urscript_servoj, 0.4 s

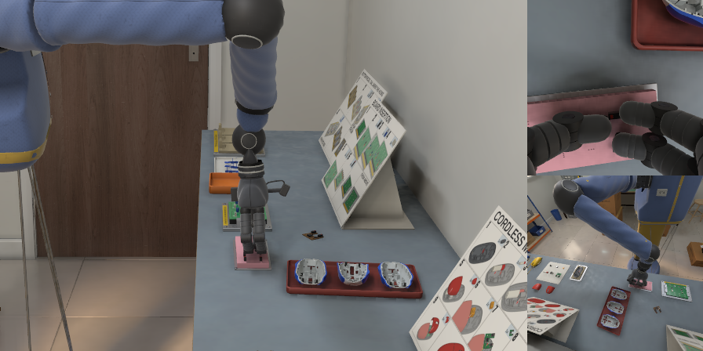R joints 98 31 -126 116 -65 -13 -84, 646 -187 806, 8 -12 -99, -26 -96 10, 3, tips 0 -15 158, 15 13 161, -15 8 158. Torso joints 738. Base. Camera 327 -2058 1554, 17 94 -29, 99 -17 2
servoj([1.7085, 0.5453, -2.1944, 2.0223, -1.1310, -0.2204, -1.4604])
rq_move(250)
set_thumb([0.000, -0.015, 0.158])
set_index([0.015, 0.013, 0.161])
set_middle([-0.015, 0.008, 0.158])
set_torso([0.738])
set_base([0.000, 0.000, 0.0000])

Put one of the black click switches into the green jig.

servoj([1.7318, 0.5114, -2.1377, 2.0174, -1.1858, -0.1464, -1.2755])
rq_move(255)
set_thumb([0.000, -0.012, 0.156])
set_index([0.015, 0.008, 0.158])
set_middle([-0.015, 0.009, 0.158])
set_base([0.000, 0.000, 0.0002])
